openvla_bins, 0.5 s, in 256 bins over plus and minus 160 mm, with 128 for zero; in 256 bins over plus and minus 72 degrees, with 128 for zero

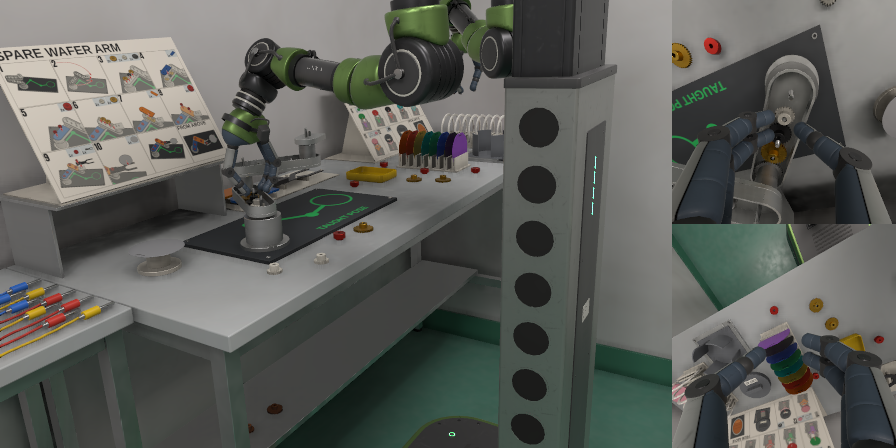R 340 -362 1653, 6 95 30, -83 22 -52, 39, tips 0 -29 145, 12 28 146, -12 28 147. L -159 -74 1230, 12 94 33, -86 26 -43, 20, tips 0 19 145, 12 -19 147, -12 -17 147. Base. Camera 403, -6 -95 -30

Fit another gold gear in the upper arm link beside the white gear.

128 128 128 128 128 128 80 128 128 128 128 128 128 128 128 128 193 125 143 129 163 142 39 128 127 128 128 128 128 128 128 128 128 128 128
